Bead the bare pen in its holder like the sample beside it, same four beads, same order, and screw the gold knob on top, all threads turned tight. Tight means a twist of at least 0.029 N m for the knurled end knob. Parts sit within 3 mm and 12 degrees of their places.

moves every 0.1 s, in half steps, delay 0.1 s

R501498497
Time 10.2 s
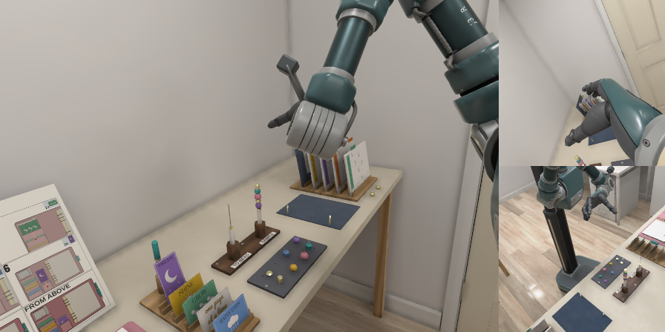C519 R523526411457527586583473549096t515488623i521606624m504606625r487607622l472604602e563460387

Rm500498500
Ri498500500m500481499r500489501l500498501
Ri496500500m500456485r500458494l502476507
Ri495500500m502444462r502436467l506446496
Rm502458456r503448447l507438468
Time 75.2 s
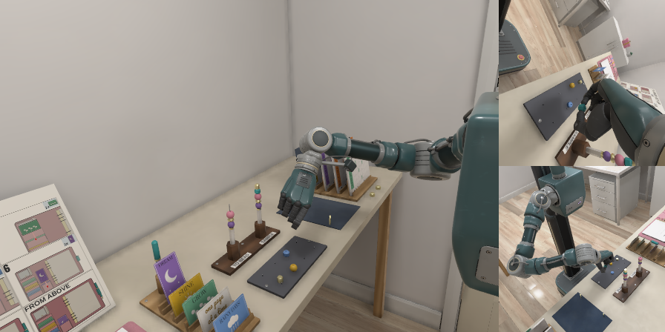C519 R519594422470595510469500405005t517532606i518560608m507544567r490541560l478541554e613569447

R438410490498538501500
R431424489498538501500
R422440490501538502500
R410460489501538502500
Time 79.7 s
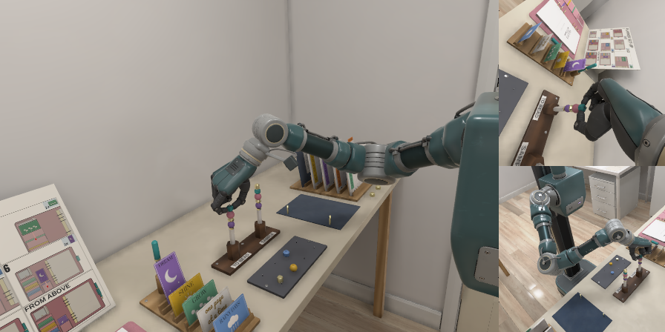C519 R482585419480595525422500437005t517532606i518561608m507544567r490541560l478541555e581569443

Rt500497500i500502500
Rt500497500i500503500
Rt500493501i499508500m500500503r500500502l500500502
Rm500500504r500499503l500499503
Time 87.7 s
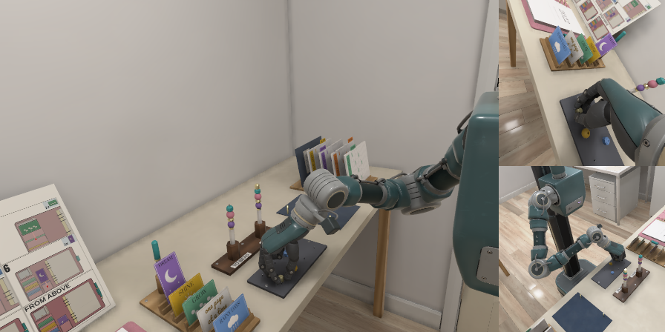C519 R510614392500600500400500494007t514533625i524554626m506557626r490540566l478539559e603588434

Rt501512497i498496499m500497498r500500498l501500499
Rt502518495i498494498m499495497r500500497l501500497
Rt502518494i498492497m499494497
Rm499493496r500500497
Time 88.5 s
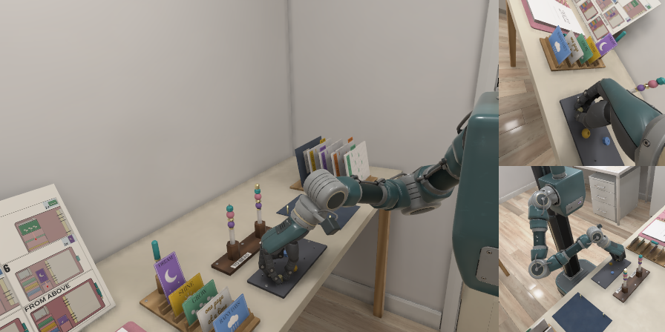C519 R510614392500600500400500494004t515536624i524553626m506557625r491540561l479539555e603588434

R501478497
R496454502501496502500r499501497l500500498
R489430508500490500500
R480410518500482500500l500501498
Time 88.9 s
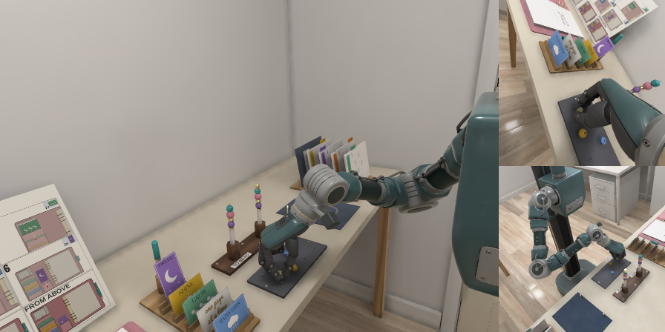C519 R510608393500600500400500492004t515536624i524553626m506557625r490540558l479540553e600585436

R470402525500476500500
R466398530500472500500t501515495r500502499
R466396530500470500500
R463400533500468500500
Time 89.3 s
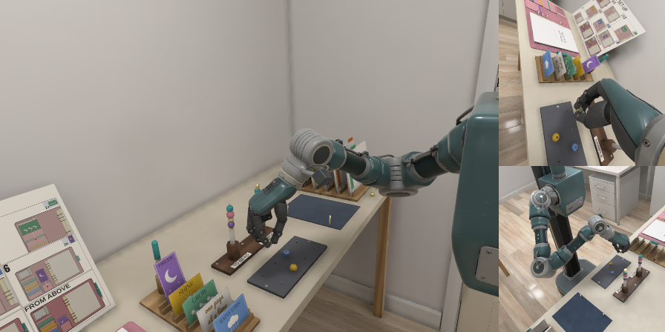C519 R503588399500600500403500475004t514536624i524553626m506557625r490542556l478541551e589574442

R458406536500466500500
R449426545502466499500
R437452556502466499500
R436480559500468500500
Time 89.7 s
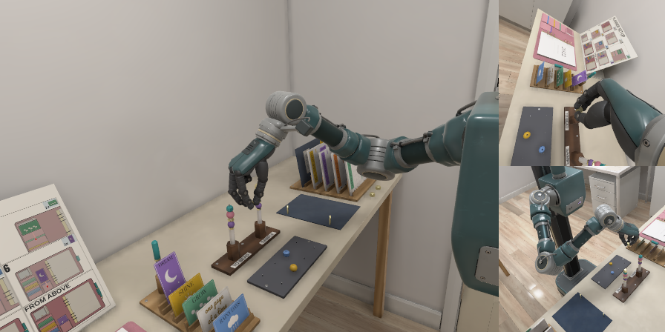C519 R494570408500600500413500452004t514536624i524553626m506557625r490542556l478541551e577563444

R445500550500474500500
R465514532501484502500
R484518513503492501500
R496516502
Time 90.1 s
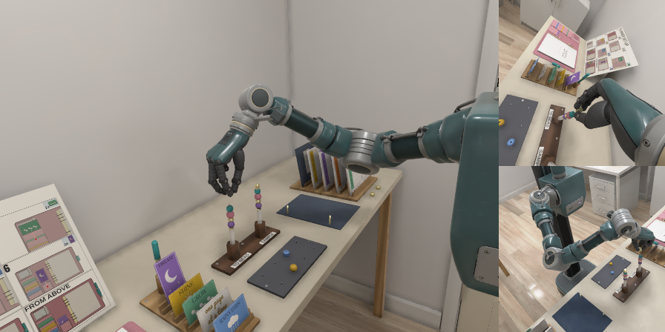C519 R483571417500600499422500438004t514536624i524553626m506557625r490542556l478541551e571561442

R499510498
hold
hold
hold
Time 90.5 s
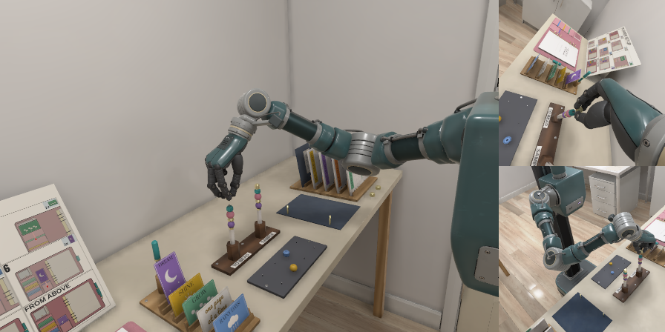C519 R483573417500600500422500437004t514536624i524553626m506557625r490542556l478541551e572561442

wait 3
R503504496
R504506495
R504510495
R503510496
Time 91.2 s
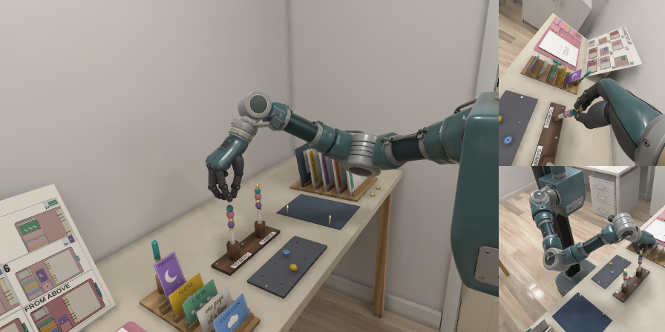C519 R484574417500600500422500437004t514536624i524553626m506557625r490542556l478541551e572562442

R501508497
R501506497
R498504496
R498504496
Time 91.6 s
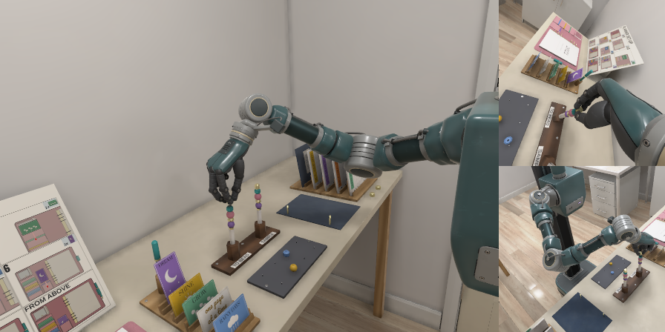C519 R484576417500600500422500438004t514536624i524553626m506557625r490542556l478541551e573563442

R498502496
R499504498
R501504497
R503504496
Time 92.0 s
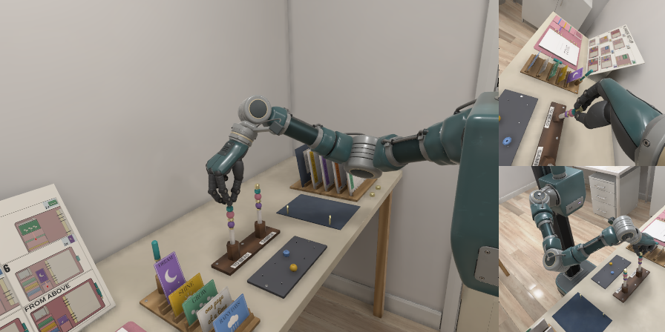C519 R483577417500600500422500438004t514536624i524553626m506557625r490542556l478541551e573563442

R503502496
R501502497
hold
hold
R501502497500516500500
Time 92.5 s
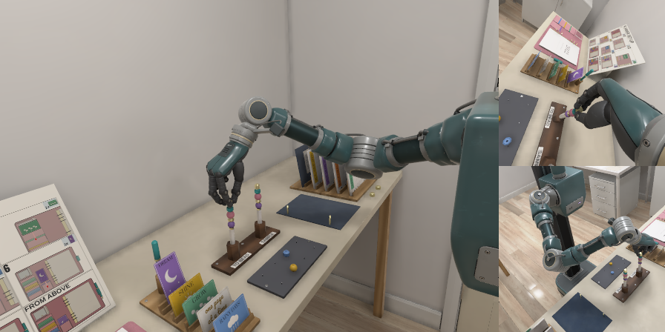C519 R483577417500600500422500437004t514536624i524553625m506557625r490542556l478541551e573564442

R501502497500534500500
R501502497500554500500
R501502497500572500500
R500502496498588501500
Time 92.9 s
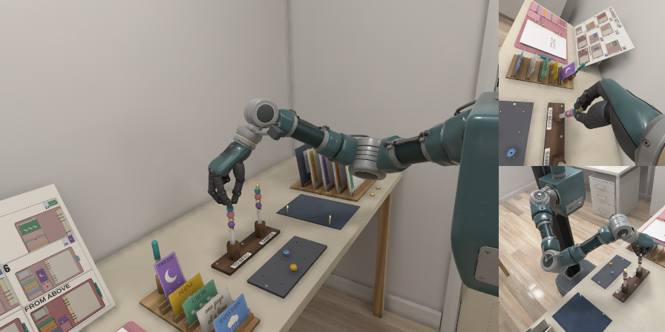C519 R483577417500600500405500469004t514536624i524553625m506557625r490542556l478541551e576565443

R500502496498598501500
R498502496498604501500
R498502496500604500500
R499502498500604500500
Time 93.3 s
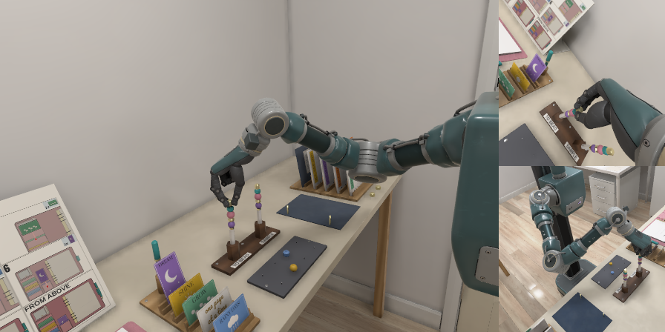C519 R483577417500600499408500540004t514536624i524553625m506558625r490542556l478541551e572567440

R499500498500602500500
R499500498500592500500e437484468
R497502495500578500500e454420507
R500502496500574500500e464356530
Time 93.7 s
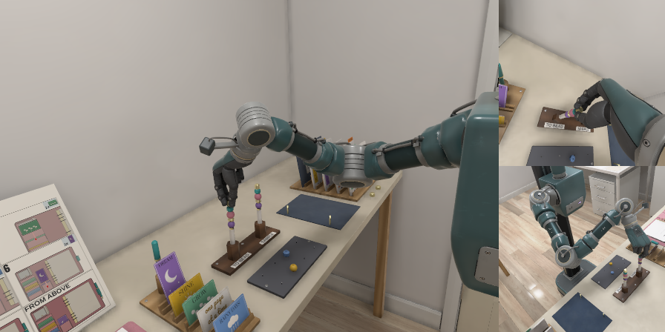C519 R482577416499600499452500588004t514536624i524553625m506558625r490542556l478541551e560561435

R503502501499584498500e460324519
R502504504499596498500e448336487
R502502504499602498500
R503502501498604501500e446400445
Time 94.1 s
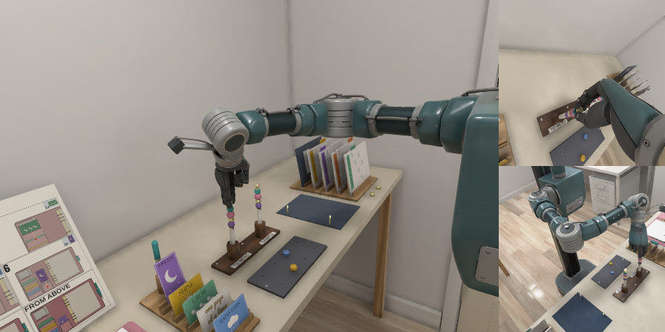C519 R483577417500600500516500599004t514536624i524553625m506557625r490542556l478541551e550529434

R504502500498602501500e454420443
R504502500498602501500e457442441
R504502498498592501500e461470448
R504502498498580501500e471482459
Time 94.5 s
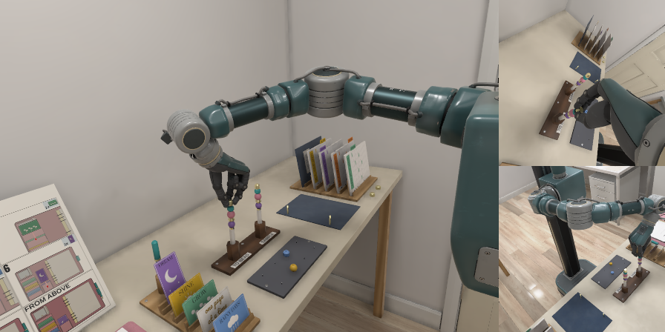C519 R483577418500600500577500564004t514536624i524553625m506557625r490542556l478541551e541515422

R504502498498560501500e477490469
R503502496500540500500
R503502496499520498500
hold
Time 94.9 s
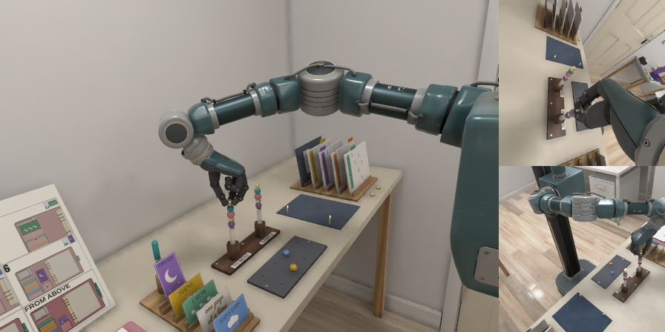C519 R483577418500600500594500535004t514536625i524552625m506557625r490542556l478541551e539514418

hold
Rt502511497i498494498m500495498e499492494
R504502498500498500500t501504499i499498499m500498499
Rt500499500i500501500m500501500e498490492
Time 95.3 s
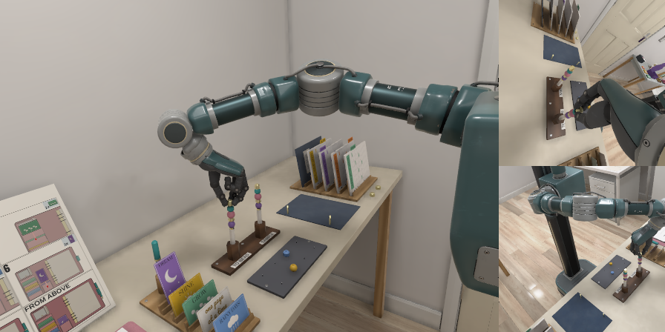C519 R483577418500600500593500535005t514535625i523552625m506557625r490542556l478541551e539513418

R503502496500494500500i500502500m500502500
R502502495500482500500t500499499i500502500m500503500
R502500495500466500500t500499499i500503500m500503500
R502498495500444500500t500496499i500508500m500506500r500499501l500499501e512474505
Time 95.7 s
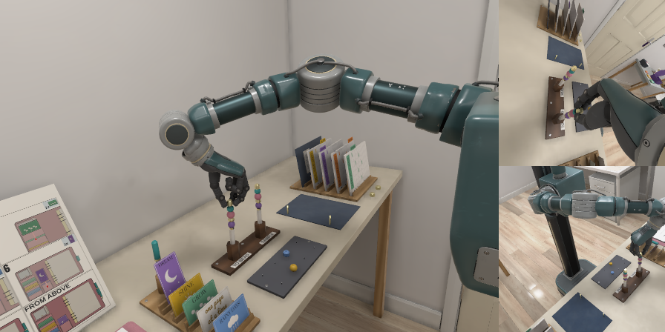C519 R483578418500600500588500547010t514532624i524555625m506560625r490542556l478541551e539511418

R502496495500426500500t501493500i501512500m500507501r500497503l501498503
R503498496502408499500i500510500m500505500r500499506l500498505
R501498497502396499500t501497500i500505500m500502500r500499505
R501498497502390499500t500501500
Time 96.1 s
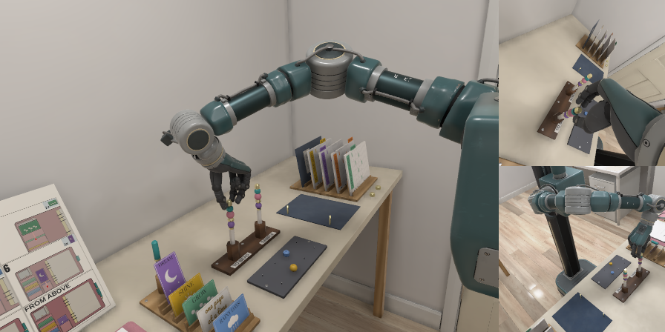C519 R483578417500600500543500590025t515526624i524566625m506566625r490540561l478539555e546503423

R503498496500390500500t500501500r500500502l501500502
R503500496500390500500r500500502e569480554
R503500496500390500500r500500502l501500502
R503500496502390499500r500500502l500500502e581498559
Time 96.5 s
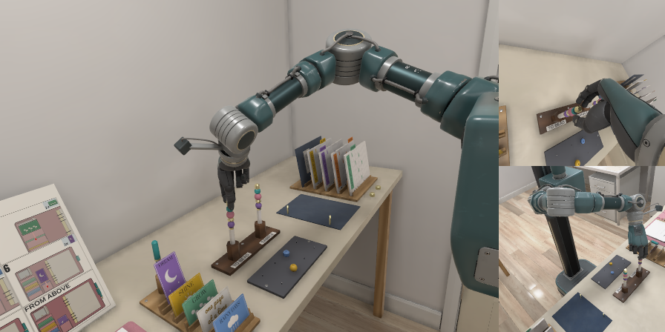C519 R483578417500600500464500593024t515527624i524566625m506566625r490540564l479539558e560499434

R501500497500390500500r500500502
R501500497500392500500e583518553
R502500499500394500500l500500501
R500498500501406502500
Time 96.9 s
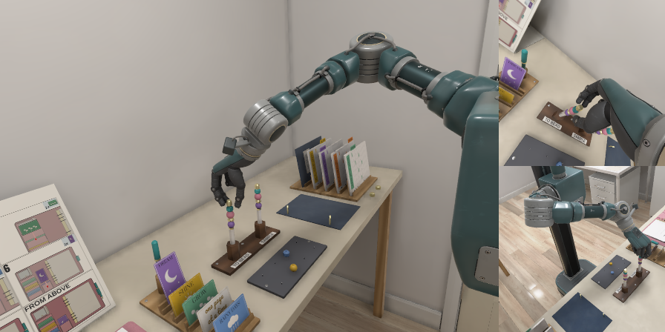C519 R484578417501600500408501540024t515527624i524566625m506566625r490540566l478539559e577502444

R500500500500422500500e540522524
R498498501500430500500
R497498499500430500500
R500500500500430500500e511564521
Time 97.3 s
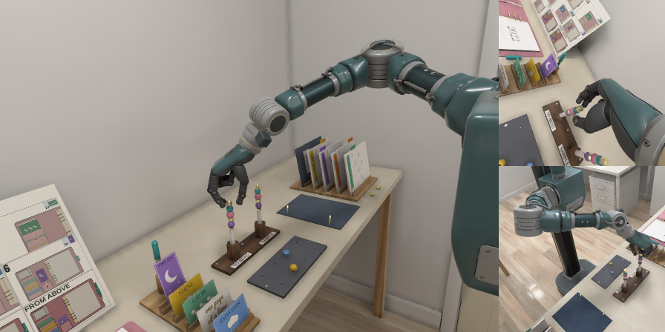C519 R483577417500600500401501487024t515527624i524566625m506566625r490540566l478539560e583507449

R500500500500430500500
R500502500500426500500
R499500498503418501500
R501500497503410501500
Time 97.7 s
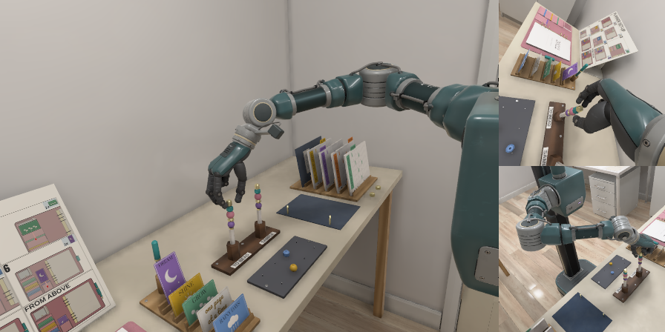C519 R483578418500600500422500438024t515527624i524566625m506566625r490540566l478539560e580521451

R498500496502400499500
R498500496502392499500e412528463
R498500496502388499500
R501498497502388499500
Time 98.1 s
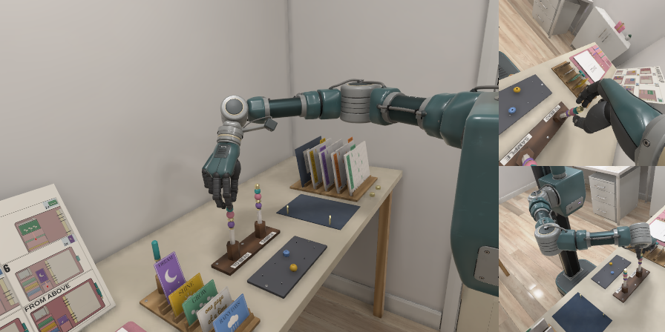C519 R483577418500600500486500401024t515527624i524566625m506566625r490540566l478539560e564528444

R501500497504388498500e394498425
R501498497504390498500
R500496496504402498500
R501498497504420498500e440478434
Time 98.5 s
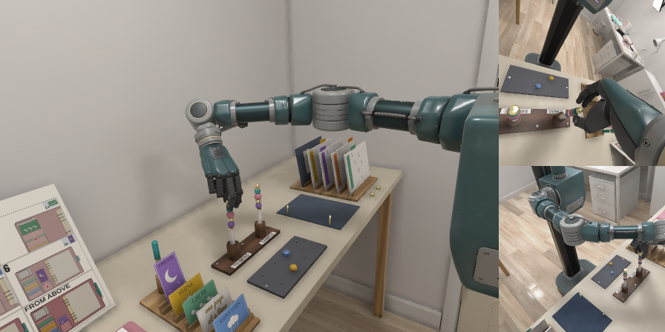C519 R483577417500600498559499419024t515527624i524566625m506566625r490540566l478539560e546528429

R502500499504440500500e460464451
R500496500504460500500e475466461
R502498499504480500500
R502498499502494499500
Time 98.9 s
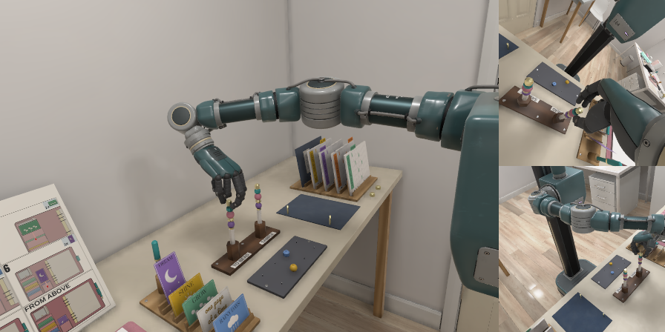C519 R483577417500600500581500441024t515527624i524566625m506566625r490540566l478539560e540522422

hold
R501500497
hold
Rt500503500i500497500m500497500
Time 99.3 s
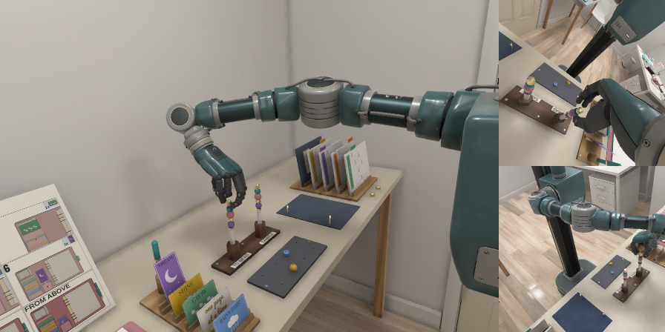C519 R483577418500600500581500441024t515527624i524566625m506566625r490540566l478539560e540522422

R499498498t500505500i500495500m500496500
R497498499501502502500t500505500m500496500
Rt500504500i500495500m500496500
R501498497500502500500t500504500i500495500m500496500
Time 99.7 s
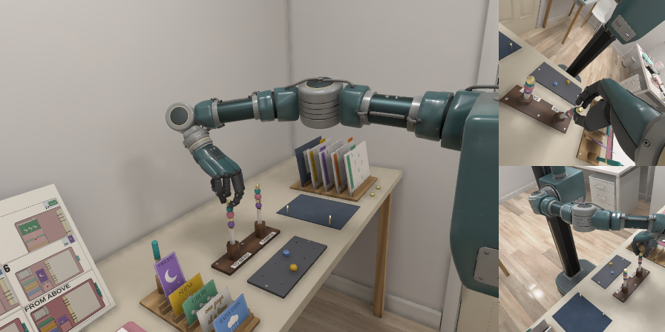C519 R482577418499600500580500441014t515532624i524561625m506562625r490540566l478539560e540522422

Rt500504500i500495500m500496500
R502500495500506500500t500504500i500495500m500495500
R503500496500520500500i500495500m500495500e501498506
R502500499500536500500t500499500i500494500m500501500
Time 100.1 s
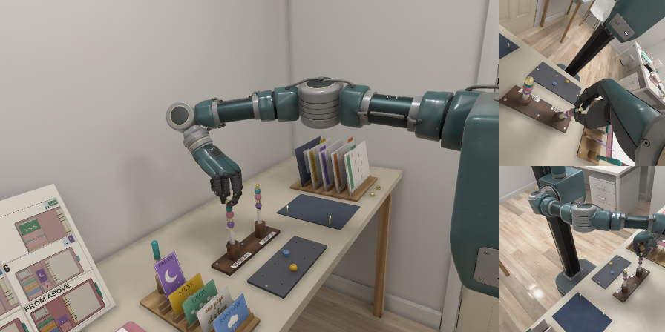C519 R482577418500600500576500436007t515534625i524556626m506558626r490540566l478539560e540522423

R502500499500556500500t500506498i499498499m500499499
R501502497500576500500t501512496i499497498m500496497r500501498l501501498e547500550
R504500498499594503500t502517494i498497497m500493496r500500497
R504500498499606503500i499495498m500493497l501501497e585486575
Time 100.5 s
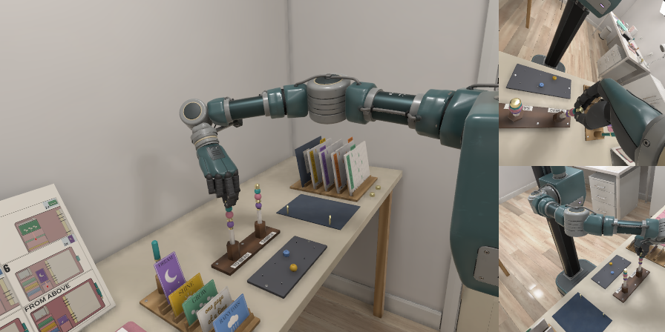C519 R482577418500600501535500406005t515536624i524554625m506558625r490541564l479540558e550521433

R504498498499610503500t502514496r500500497
R503498496498612501500t502513496m500492497r500500497l500500498e596472557
R503498496499612503500r500500497l500500498
R501498497499610503500e583450528
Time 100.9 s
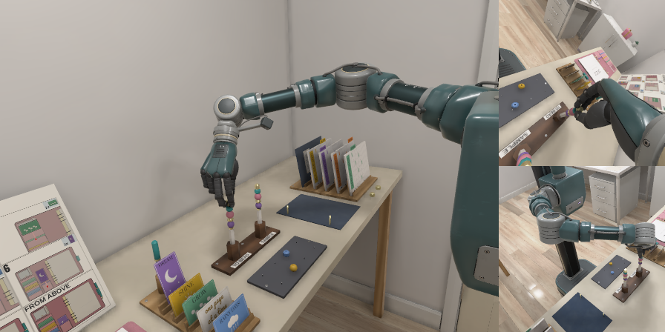C519 R483577418501600501456501410004t515537624i524555625m507558625r490540561l479540555e570515446

R500498496497604504500r500500497l500501498e563432507
R502498495497598504500
R502498495499578503500r500501497l500501498
R502498495501554502500e494420460
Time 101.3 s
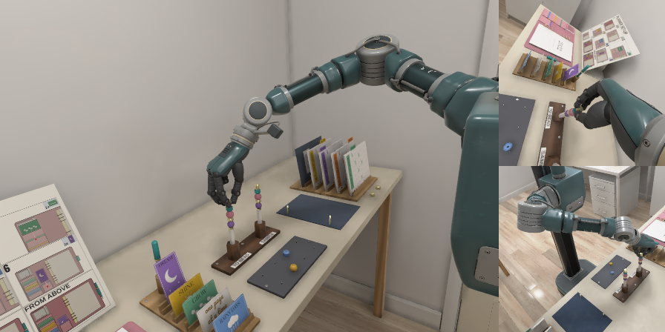C519 R483577418500600500409500458004t516537624i524555625m507558625r490540558l478541553e579498444

R501498497500542500500i498494497l500501498
R501498497500538500500r499501499
R501498497500538500500e474436443
R501498497500538500500e479456457
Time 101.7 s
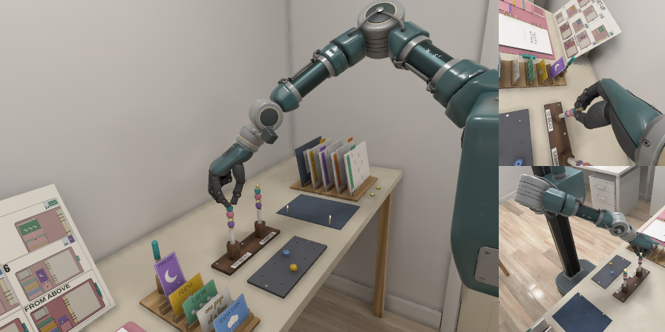C519 R483577418500600500401500486005t516537624i524555625m507558625r490542556l478542551e575483433

R503498496500538500500i498494498r500502499e487478475
R503500496500540500500e490488485
R501498497500542500500e488492486
R500500496500542500500e488498490
